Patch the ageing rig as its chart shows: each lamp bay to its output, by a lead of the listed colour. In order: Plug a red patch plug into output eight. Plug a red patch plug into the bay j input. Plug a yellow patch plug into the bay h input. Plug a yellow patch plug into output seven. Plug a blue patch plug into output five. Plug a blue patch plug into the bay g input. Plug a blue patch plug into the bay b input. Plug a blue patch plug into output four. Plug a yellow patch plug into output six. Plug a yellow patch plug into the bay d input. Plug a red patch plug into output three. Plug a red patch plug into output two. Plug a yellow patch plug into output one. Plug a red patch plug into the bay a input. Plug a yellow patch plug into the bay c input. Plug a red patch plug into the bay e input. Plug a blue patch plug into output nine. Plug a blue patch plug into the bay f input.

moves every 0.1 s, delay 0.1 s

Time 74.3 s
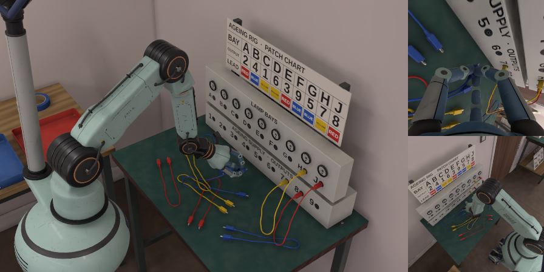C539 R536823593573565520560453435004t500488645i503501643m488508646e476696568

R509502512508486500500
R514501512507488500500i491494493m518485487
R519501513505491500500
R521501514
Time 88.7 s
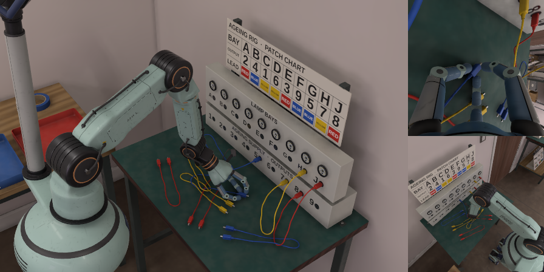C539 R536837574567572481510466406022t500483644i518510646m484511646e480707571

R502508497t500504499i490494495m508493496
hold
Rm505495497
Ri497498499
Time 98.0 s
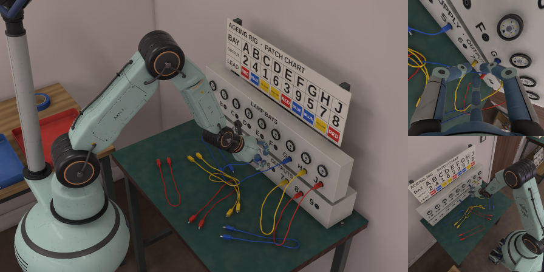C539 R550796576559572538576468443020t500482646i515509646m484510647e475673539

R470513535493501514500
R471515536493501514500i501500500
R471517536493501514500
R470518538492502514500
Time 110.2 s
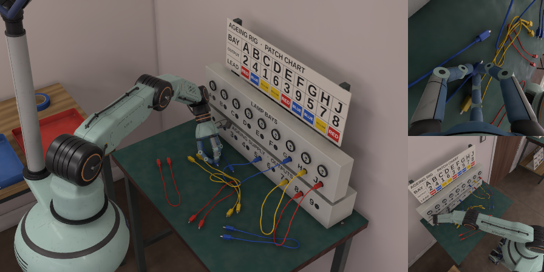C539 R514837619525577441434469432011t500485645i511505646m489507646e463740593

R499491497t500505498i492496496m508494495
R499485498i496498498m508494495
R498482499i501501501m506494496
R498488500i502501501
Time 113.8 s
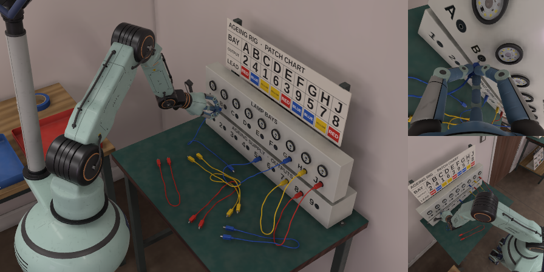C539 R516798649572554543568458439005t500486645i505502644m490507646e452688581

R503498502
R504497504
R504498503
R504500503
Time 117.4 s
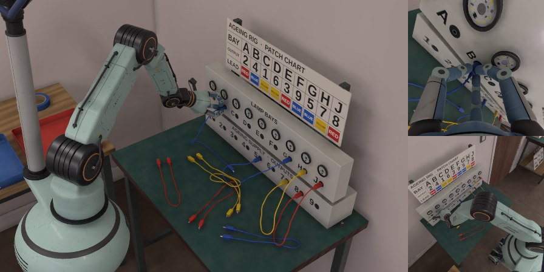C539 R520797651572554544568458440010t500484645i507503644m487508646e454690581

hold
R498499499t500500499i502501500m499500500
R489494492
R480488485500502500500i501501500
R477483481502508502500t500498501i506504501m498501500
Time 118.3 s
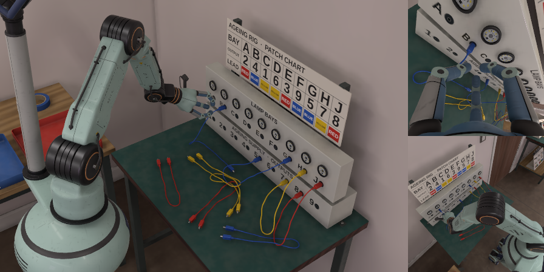C539 R509790639578556528552465422021t500481646i515509645m483510647e446681578

R509529472502532506500t500499500
R513535476502532507500t500499500
R514538479503532507500
R515538481504532507500
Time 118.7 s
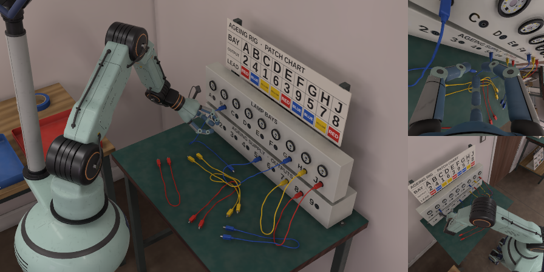C539 R513803626577563492514471405024t500480646i517510646m483510647e447689584

R516536484504531507500
R515534487505528506500
R514533489506525506500
R513528490505519505500
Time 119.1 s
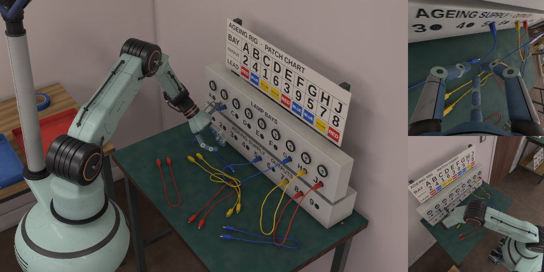C539 R519819618561571466473478406024t500480646i517510646m483510647e456705589

R512524491504514504500
R508515495502507502500
hold
hold
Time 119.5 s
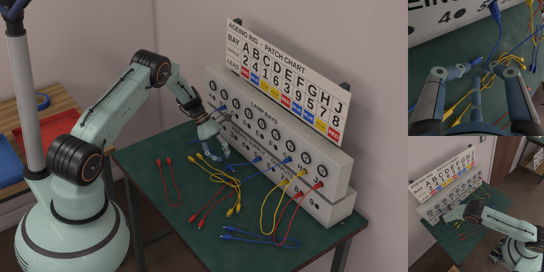C539 R523828615551576459458480411024t500480646i517510646m483510647e462715590

hold
hold
R502513497500501500500
R505524493
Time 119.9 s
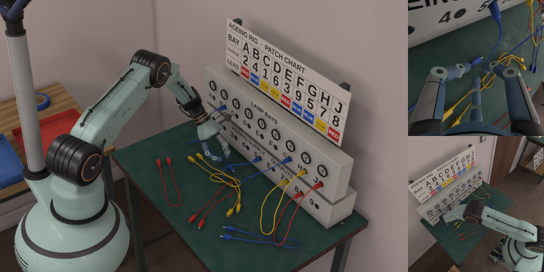C539 R523828615551576459458480411024t500480646i517510646m483510647e462715590

R511521489
R515511486
R513507489
R507507494
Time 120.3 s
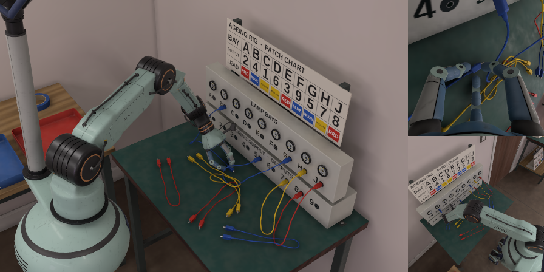C539 R528836610550576459458480412024t500480646i517510646m483510646e466721589

R503507497m498500501
R502506499m495500502
Rt500504500i496498500m499497502
Rt500503501m499497502
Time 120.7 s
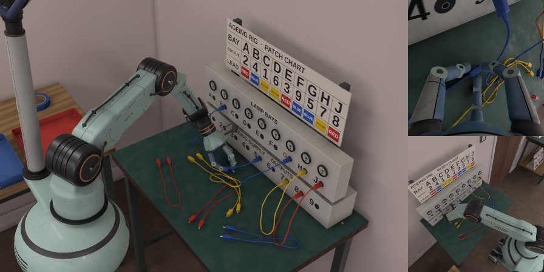C539 R529837610551576459458480412021t500481646i517510646m487511645e467722588

Rt500504501m499497502
Rt500504500i496498500m500496501
Rt500505500i496498500m501495501
Rt500505500i496498500m501495501
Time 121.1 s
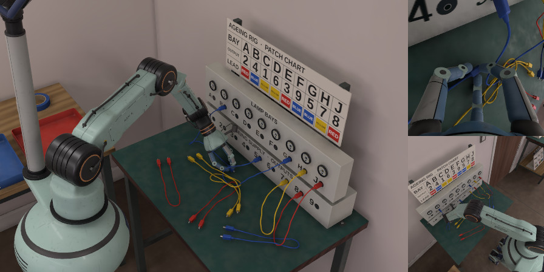C539 R529837610551576459458481411014t500484647i513507646m489510646e467722588

Rt500500499i496498500m497498500
Rt500503498i497498498m502495498
Rt500507497i492496496m506493496
Ri492496496
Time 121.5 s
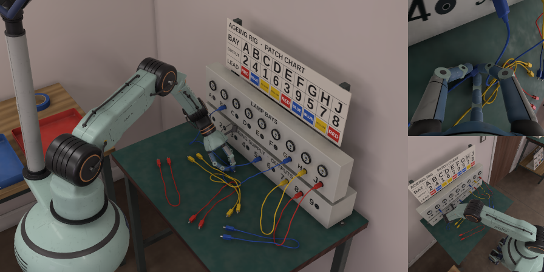C539 R529837610551576459458481411012t500484646i512506646m490509646e467722588

Rm506494497
Rt500508497
Ri490495496m507493496
Rt500509496i489495495m508492495
Rt500510496i488494494m509491494
R501503498
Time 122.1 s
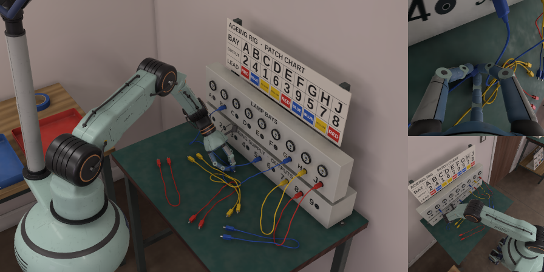C539 R529837610551575459458480412011t500485647i512506646m491508646e467722588

R501501498
R499498500
R495495503
R492492507
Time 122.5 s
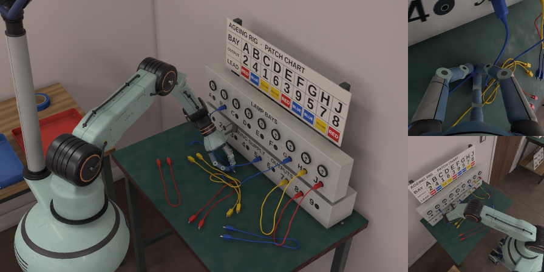C539 R529836609551576459458480412008t500486647i508504645m491508646e467722588

R490489509t500507497i497499499m506493496
R492490508
R496494504
R499499501
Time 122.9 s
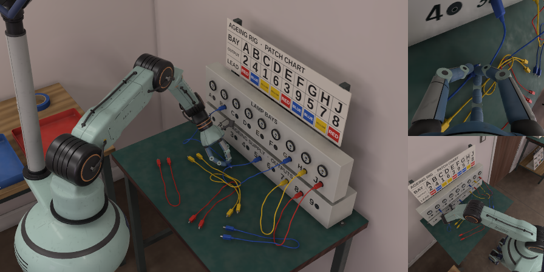C539 R525832613551576459458480412005t500486647i505502644m491509646e464719589

hold
hold
hold
hold
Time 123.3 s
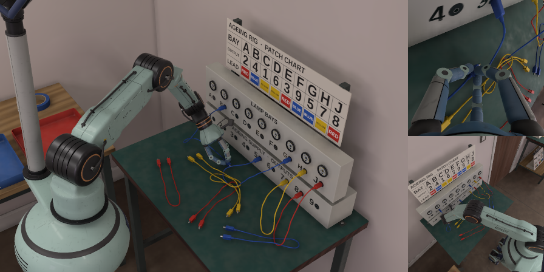C539 R525832613551576459458480412005t500486647i505502644m491509646e464718589

R499499500
R494492504499498499500t500510495i494497496m511490493
R490484507497494497500t500513493i490495493m514488490
R490482506494488494500m515488490
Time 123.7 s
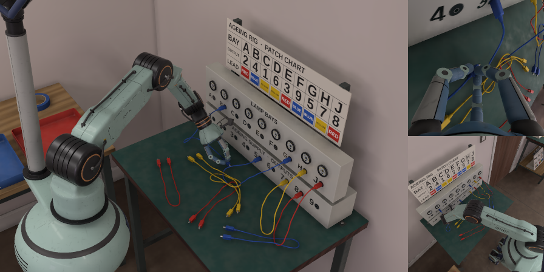C539 R524831614551575459459480411005t500486647i505502643m491509646e463717590

R492482501491483492500
R493481498489479491500i492496495
R494479497488476490500
R494478495488474490500t500514493i491496494m516487489
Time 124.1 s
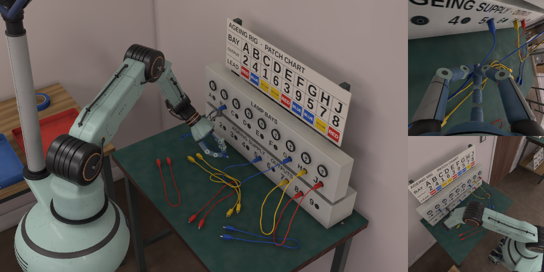C539 R521822615568564465478472406004t500487646i504501642m491509646e457710591

R496478494489473491500
R499479493490472492500t500513494i492496495m514487490
R501481492491471493500t500512494
R506489491493471494500
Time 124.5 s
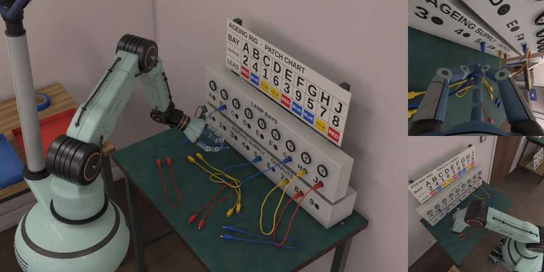C539 R520812613586550488513457411003t500487646i504502643m491509646e454700588

R512499491495471496500t500513493i491496494m515486489
R516512495498472499500t500515492i489495493m517485487
R517521498500473501500t500517491i487494491m519483485
R516526500502475502500t500518490i486493490m520483484
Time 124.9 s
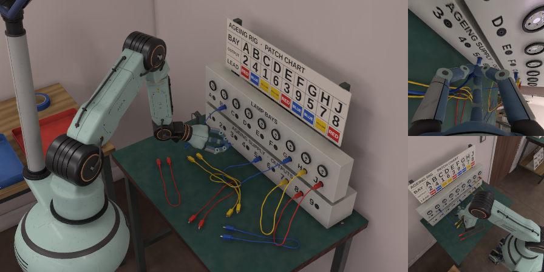C539 R524811611586545523546450427003t500487646i503502642m492509646e462697581

R515526503503479503500
R517523507503483503500t500517490i487493491m520482484
R520516511503488502500
R522508512502494501500
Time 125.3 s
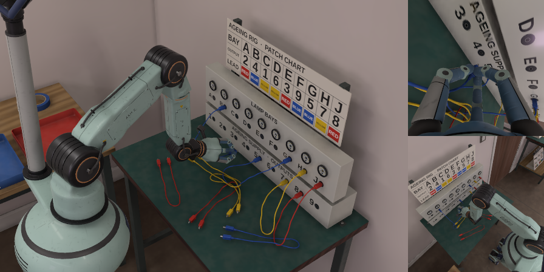C539 R530821614573547550568454443003t500488646i503501642m492509646e477705573

R520502512
R511500508
Rt500515492i490495493m517484486
R501500500t500512494i494497496m514485489
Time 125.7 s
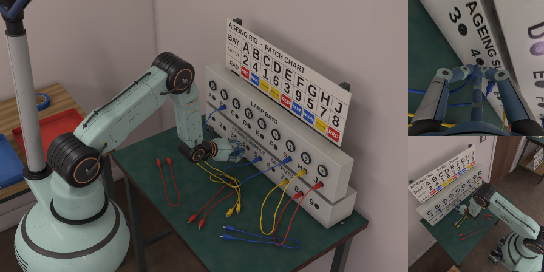C539 R537823618570547554572455446003t500488646i503501642m492509646e480708571

hold
hold
Ri493498496
R501500501501500499500
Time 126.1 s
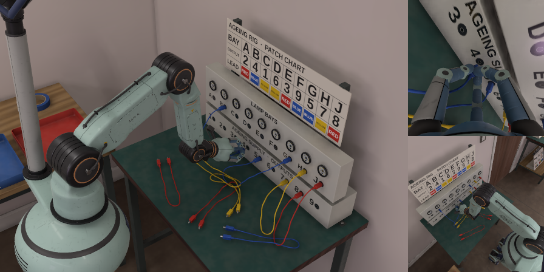C539 R537823618570547554572455446003t500487647i503501642m491509646e480708571

R503500502502501498500
R504501503502501498500
R503501503
R503500502
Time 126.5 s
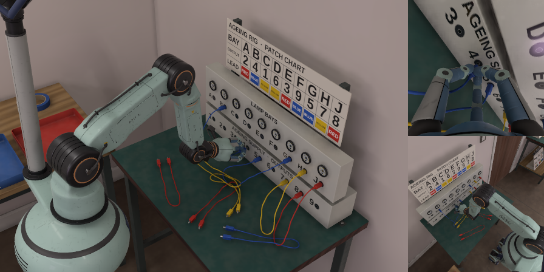C539 R539824619571544555570455445003t500487646i503501642m491509646e481710572

R503500502
R504500502
R504501503t500514492i492497495m516483487
R505500503t499516491i490496494m518482485
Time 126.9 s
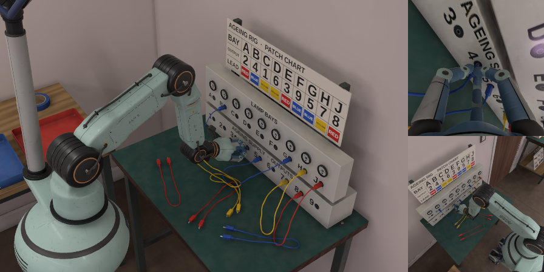C539 R539824620571544555570455445003t500487646i503501642m491509646e481711572

R505500503t499518490i489495493m521481483
R505500503
R504501503
Rt499518490m520482483
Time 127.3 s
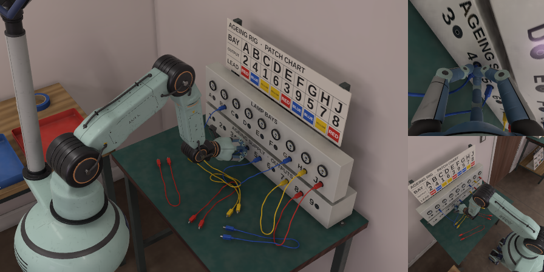C539 R540823620571544555570455445002t500487646i502501642m491508646e481711572

R502500502
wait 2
Rt499514493i492497495m516487488
Rt500505498i497499499m506495497
Rt500499500i501501500m499500500
Rt500497500i503502500m497501500
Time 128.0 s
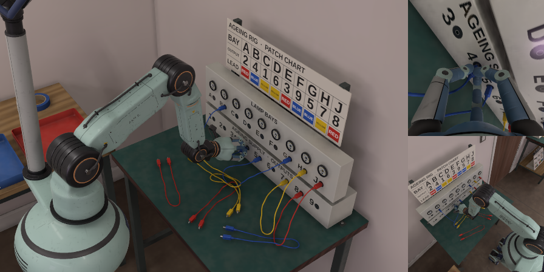C539 R540823620571544554570455445003t500487647i502501642m491509646e481711572

R502501501t500495500i505503501m496502500
Rt500495500i510506503m495501500
Ri510506504
Rt500499500i508505503m497499500
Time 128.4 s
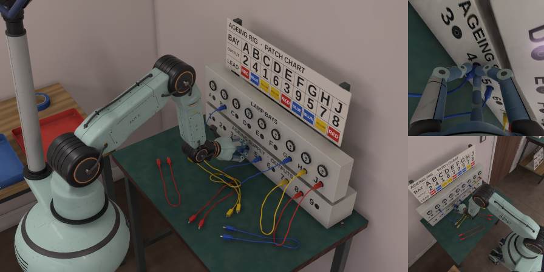C539 R541824620571544555570455445013t500482647i507504643m487510646e481711572

Ri505503502
R498500499t500501500
R497500498
hold
